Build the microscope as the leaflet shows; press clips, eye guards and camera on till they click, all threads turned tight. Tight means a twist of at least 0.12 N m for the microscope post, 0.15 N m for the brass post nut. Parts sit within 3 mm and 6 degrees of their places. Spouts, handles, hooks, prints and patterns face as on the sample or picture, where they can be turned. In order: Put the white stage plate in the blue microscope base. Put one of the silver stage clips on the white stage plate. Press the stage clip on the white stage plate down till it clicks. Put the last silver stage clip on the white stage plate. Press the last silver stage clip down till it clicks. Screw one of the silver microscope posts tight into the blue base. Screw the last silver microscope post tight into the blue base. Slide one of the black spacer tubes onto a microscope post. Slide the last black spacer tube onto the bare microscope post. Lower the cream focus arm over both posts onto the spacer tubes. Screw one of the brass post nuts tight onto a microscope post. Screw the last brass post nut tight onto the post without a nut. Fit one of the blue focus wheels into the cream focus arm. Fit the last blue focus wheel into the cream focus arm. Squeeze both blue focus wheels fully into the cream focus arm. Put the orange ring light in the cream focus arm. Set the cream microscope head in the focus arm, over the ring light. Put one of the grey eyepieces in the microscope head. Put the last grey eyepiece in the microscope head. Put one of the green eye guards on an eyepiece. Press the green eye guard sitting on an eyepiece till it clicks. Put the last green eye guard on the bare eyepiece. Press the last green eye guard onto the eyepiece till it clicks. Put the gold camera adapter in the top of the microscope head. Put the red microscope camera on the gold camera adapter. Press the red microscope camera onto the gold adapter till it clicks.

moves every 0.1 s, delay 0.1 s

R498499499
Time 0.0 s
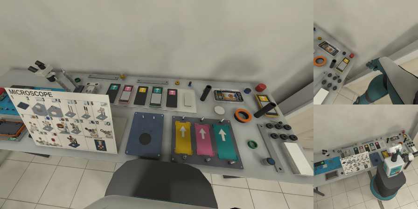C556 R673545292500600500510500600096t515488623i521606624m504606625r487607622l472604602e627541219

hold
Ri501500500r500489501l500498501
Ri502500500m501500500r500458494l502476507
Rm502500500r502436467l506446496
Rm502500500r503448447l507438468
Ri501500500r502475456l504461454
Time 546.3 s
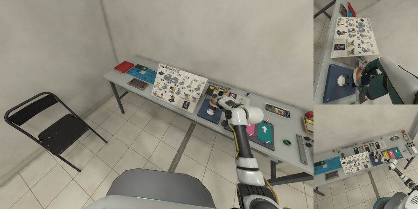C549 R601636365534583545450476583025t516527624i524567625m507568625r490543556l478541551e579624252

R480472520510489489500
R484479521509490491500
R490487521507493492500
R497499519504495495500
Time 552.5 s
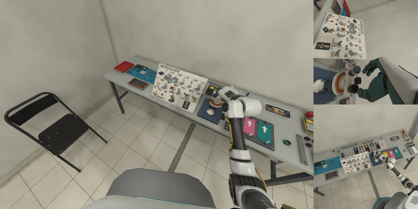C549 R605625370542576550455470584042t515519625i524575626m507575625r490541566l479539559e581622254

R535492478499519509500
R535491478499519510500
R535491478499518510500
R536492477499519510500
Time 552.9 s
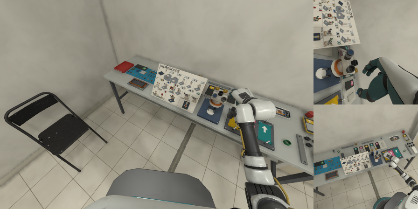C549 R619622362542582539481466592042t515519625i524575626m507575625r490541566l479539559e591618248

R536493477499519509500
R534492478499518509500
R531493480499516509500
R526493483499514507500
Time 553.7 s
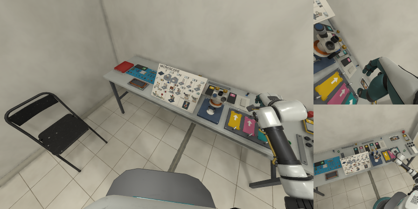C549 R640619348537590522522469593042t515519625i523575626m507575625r490541566l479539559e605607240

R499498500500500500500
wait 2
B502499502
B506498507
B511496512
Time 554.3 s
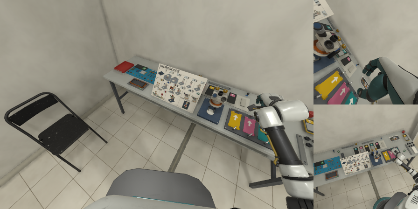C549 R641619348537591521522469593042t515519625i523575626m507575625r490541566l479539559e606607240

B516494517
B520492522
B524491527
R499499502 B528489532
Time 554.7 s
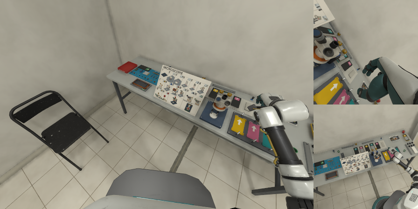C549 R641619348537591522522469592042t515519625i523575626m507575625r490541566l479539559e606607241

B533488536
B536487540
B540486544
B543485548
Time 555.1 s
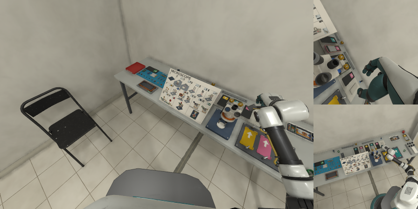C549 R641619348537591522522469592042t515519625i523575626m507575625r490541566l479539559e606607244

B546484550
B548483553
B550483555
B552482558
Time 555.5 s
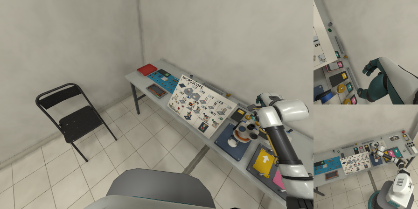C549 R640619348537591521522469593042t515519625i523575626m507575625r490541566l479539559e606607245

B553482559
B555481561
B556481561
B557481562
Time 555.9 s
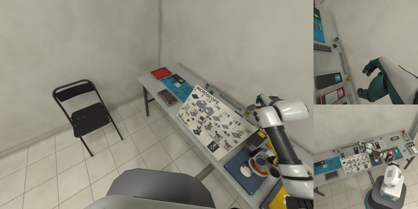C549 R640619348537591521522469593042t515519625i523575626m507575625r490541566l479539559e606607245

B556481562
B555481561
B554481560
B554482559
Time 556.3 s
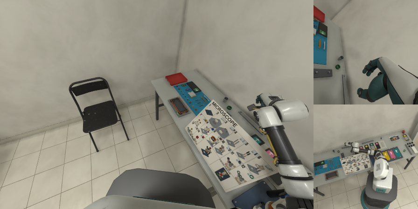C549 R640619348537591521522469593042t515519625i523575626m507575625r490541566l479539559e606607245

B552483558
B550483555
B548483553
B545484550
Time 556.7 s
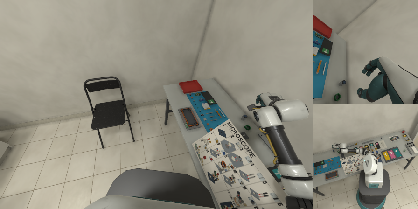C549 R640619348537591521522469593042t515519625i523575626m507575625r490541566l479539559e606607244

B541485546
B539486543
B535488539
B531489535
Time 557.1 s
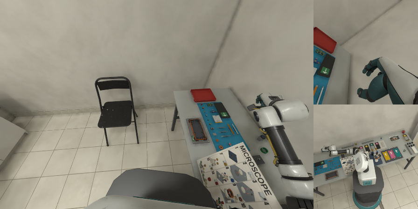C549 R640619348537591521522469593042t515519625i523575626m507575625r490541566l479539559e606607243

B527490530
B523491525
B519493521
B514495516
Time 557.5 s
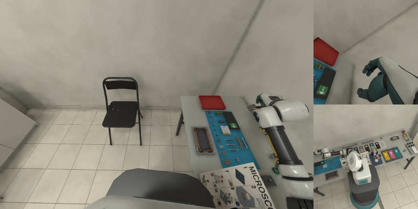C549 R640619348537591521522469593042t515519625i523575626m507575625r490541566l479539559e606607240

B509496510
B504498505
hold
hold
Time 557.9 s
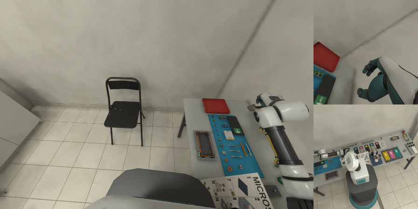C549 R640619347537591521522469593042t515519625i523575626m507575625r490541566l479539559e605607239

hold
hold
R501501499500501500500t500499500m500501500
R507508490500504502500t500498500i500501500m500502500
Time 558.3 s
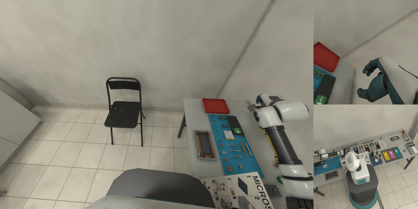C549 R640619348537591521522469593042t515519625i523575626m507575625r490541566l479539559e606607240

R515517479499508504500
R522526469499512507500
R526531463499514508500i500501500
R529534461499516508500
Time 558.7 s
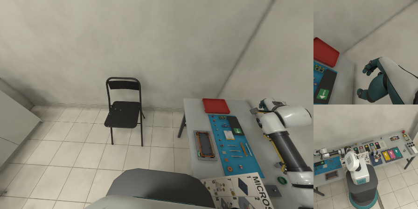C549 R645625341534592518532471590045t515517625i524576626m507577625r490541566l479539559e610603233

R529534461499516508500
R529534461499516508500
R529534461499516509500
R530534461499516509500
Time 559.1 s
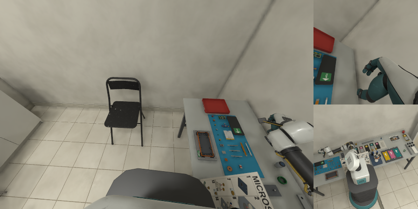C549 R656639326526596510553477582045t515517625i524577626m507577625r490541566l479539559e616593222

R530534461499516509500
R530535460499515508500
R529534461499515508500
R529534460499516508500
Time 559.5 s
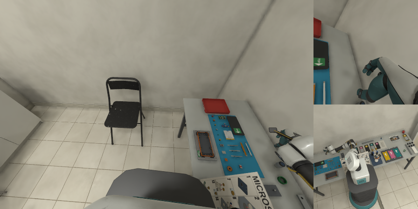C549 R669655309515599504572486568045t515517625i524577626m507577625r490541566l479539559e617589217

R528533461499516508500
R527532463498515508500
R524528467499513507500
R519522474499510505500
